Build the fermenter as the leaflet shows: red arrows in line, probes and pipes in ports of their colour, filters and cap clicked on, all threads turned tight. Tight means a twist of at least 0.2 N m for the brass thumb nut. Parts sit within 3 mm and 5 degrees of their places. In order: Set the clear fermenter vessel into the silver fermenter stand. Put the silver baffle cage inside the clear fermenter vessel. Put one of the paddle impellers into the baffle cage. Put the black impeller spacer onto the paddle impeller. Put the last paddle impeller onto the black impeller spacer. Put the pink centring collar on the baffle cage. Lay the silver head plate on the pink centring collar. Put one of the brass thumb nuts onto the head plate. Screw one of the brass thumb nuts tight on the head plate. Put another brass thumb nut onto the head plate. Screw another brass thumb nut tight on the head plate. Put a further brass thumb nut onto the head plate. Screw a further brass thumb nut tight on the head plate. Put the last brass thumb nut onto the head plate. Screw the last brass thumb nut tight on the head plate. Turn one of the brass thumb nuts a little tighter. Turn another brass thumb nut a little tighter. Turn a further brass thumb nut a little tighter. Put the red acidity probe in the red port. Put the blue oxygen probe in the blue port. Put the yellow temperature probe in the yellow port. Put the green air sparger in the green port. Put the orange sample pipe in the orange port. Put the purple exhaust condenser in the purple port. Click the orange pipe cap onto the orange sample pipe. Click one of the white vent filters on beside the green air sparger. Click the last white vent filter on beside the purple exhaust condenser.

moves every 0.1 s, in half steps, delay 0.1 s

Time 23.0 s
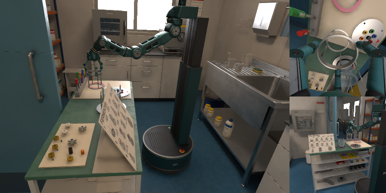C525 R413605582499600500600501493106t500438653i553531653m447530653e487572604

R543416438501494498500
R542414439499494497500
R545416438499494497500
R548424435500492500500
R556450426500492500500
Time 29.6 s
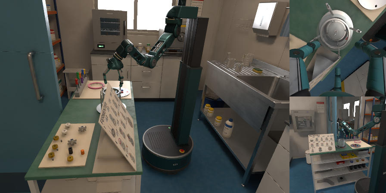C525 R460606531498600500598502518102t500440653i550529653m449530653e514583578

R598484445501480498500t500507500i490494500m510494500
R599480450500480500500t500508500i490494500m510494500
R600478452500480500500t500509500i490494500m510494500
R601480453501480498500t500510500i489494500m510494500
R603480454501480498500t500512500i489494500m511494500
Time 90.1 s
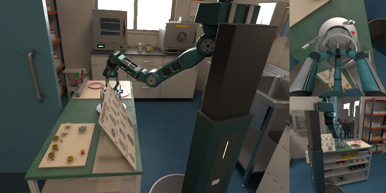C525 R449622538500600500564500423012t500486652i513508652m488507652e518587501

Rt499510495i488494493m513489492
Rt499510495i488494493m513489492
R502506502t499510495i488494493m513489492
R502524502t499510495i488494493m513489491
R500540500t499510495i488494493m512490492
R500544500t499510495i488494493m512490492
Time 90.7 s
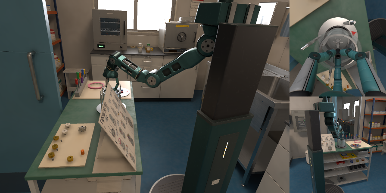C525 R449625538500600500564500424012t500486652i513508652m488507652e519588501

R500534500t499510495m512490492
R500518500t499510495i488494494m512490492
Rt499510495i488494494m512490492
Rt499510495i488494494m512490492
Rt499510495i488494494m513489492
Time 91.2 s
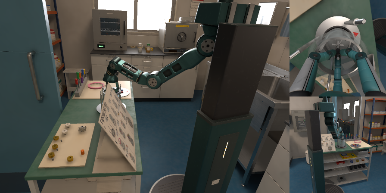C525 R449631538500600500564500424012t500486652i513508652m488507652e520589501

Rt500506497i492496496m508493495
Rt500501499i499499499m501499499
Rt500499500i501500500m499500500
Rt500499500i501501500m499501500
Rt500498500i502501500m499501500
Rt500498500i502501500m498501500
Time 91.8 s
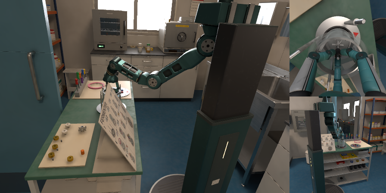C525 R449631538500600500564500424017t500484652i515509652m486508653e520589501

Rt500494500i505503500m495503500
Ri503502500
hold
hold
hold
Rm498501500
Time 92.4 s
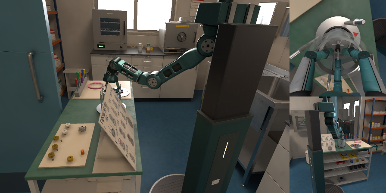C525 R449631538500600500564500424027t500478652i519511652m481511652e520589501

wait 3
R500480500
R502456500
R500426502
R504410506500504500500
R513410523500514500500m501500500
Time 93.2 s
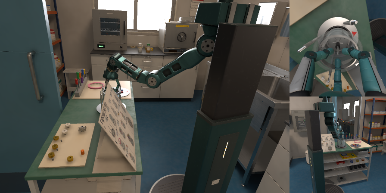C525 R449623538500600501564500424028t500478652i519511652m480511652e519587501

R524422541500524500500
R534432555500532500500
R538436558498536498500
R539438560498538498500
R538440558500538498500
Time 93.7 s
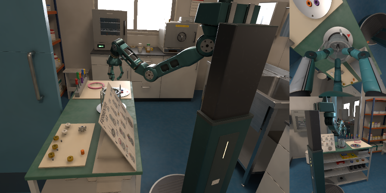C525 R457602550500600500544500410027t500478652i519511652m481511652e515577510

R540440556500538500500
R540440556500538500500
R540444556500536500500
R538450550500534498500
R532468541500528498500
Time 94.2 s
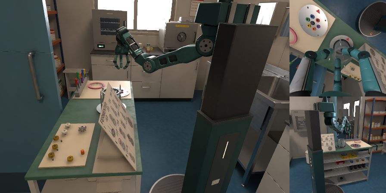C525 R466588563499600500515500401027t500478652i519511652m481511652e514570517

R521484529500520498500
R511498516500510500500
hold
R502502500
hold
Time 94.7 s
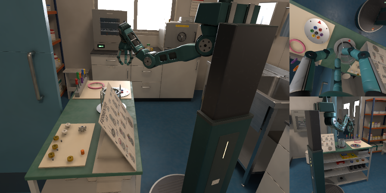C525 R470584569500600500500500400027t500478652i519511652m481511652e515565522

hold
B498500497
B494500492
B489500486
B485500481
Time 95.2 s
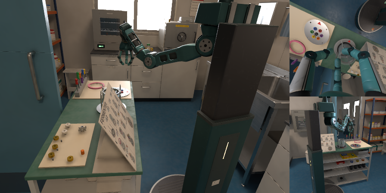C525 R472584570500600500498500400027t500478652i519511652m481511652e515566522

B480500476
B476501470
R502498500 B471501464
B467501459
B463501455
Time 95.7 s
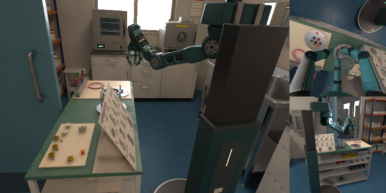C525 R489584570500600500488500401027t500478652i519511652m481511652e525566518

R502498498 B459502449
B456502443
B452503439
B449503435
B445503431
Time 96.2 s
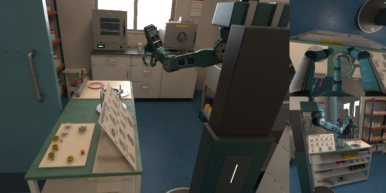C525 R522584565500600500466500406027t500478652i519511652m481511652e547565505

B443504428
R499498498502502499500 B440504423
B438505420
R500500500 B435505418
B434505416
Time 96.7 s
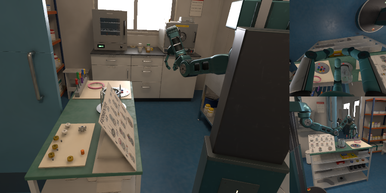C525 R557584551500600500444500417027t500478652i519511652m481511652e564566489

B432506415
B431506411
B429506411
B429506411
B428507409
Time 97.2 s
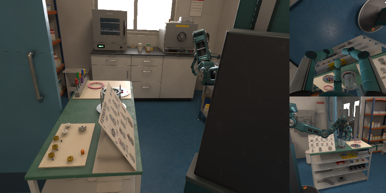C525 R597584517500600500419500441027t500478652i519511652m481511652e584566453

B428507409
B428507411
B429506412
B430506412
B431506413
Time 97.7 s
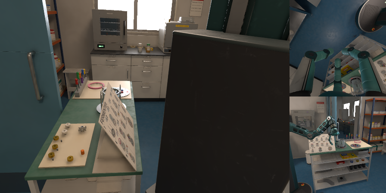C525 R623584474500600500405500470027t500478652i519511652m481511652e590566418

B432507413
B434506416
B436506421
B438505424
B439505426
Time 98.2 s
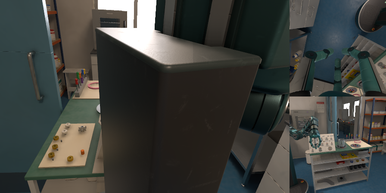C525 R633584433500600500400500498027t500478652i519511652m481511652e587566392

B443505431
B446504434
B449504439
R500502502 B452503444
B455503448
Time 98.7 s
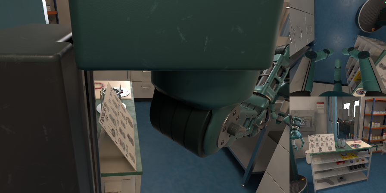C525 R632584391500600500403500525027t500478652i519511652m481511652e574566361

R499500502 B459502454
B463502458
R501500504 B468502464
B472501468
B476501476
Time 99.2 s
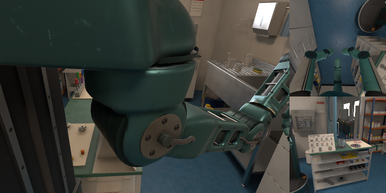C525 R625584368501600500409500541027t500478652i519511652m481511652e564566347

B480501480
B484500484
R501502502 B489500489
R501502502 B493500493
hold
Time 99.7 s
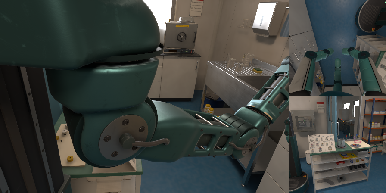C525 R620584361501600500411500546027t500478652i519511652m481511652e559566343

hold
hold
hold
hold
R499498498500498500500
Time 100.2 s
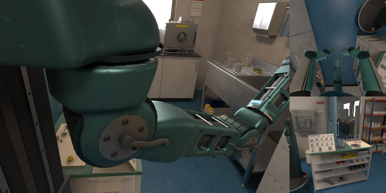C525 R621584360500600500411500546027t500478652i519511652m481511652e558566343

hold
R500500500
hold
hold
hold
B496500504
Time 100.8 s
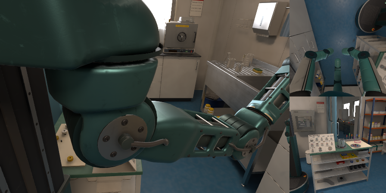C525 R621584360500600500411500545027t500478652i519511652m481511652e558566342

B486500512
B473499526
R492496502 B460498540
R486492508 B449497551
B441497556
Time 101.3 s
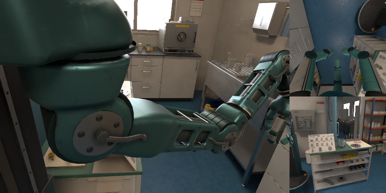C525 R605585371500600500408500539027t500478652i519511652m481511652e547566348

B435496562
B432495565
B432495564
B434495560
B440496554
